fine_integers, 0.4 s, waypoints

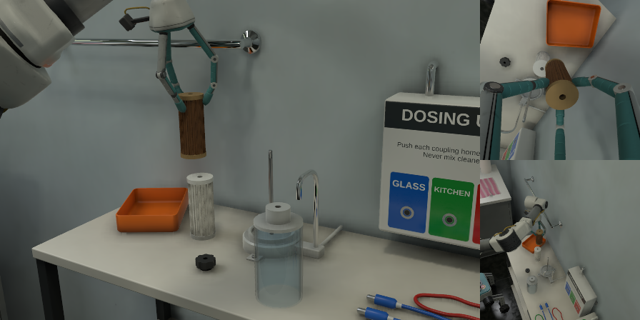R 561 -233 268, 17 -8 -98, 98 -8 17, 42, tips 0 -26 198, 24 15 199, -25 15 199. Base. Camera -349 -748 456, 87 39 -28, 40 -91 -3
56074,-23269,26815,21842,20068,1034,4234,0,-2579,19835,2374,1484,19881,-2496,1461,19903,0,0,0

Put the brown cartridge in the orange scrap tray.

57515,-12342,16962,19503,22635,1319,2776,0,22,19035,-971,-496,18486,936,-533,18474,2,13,0
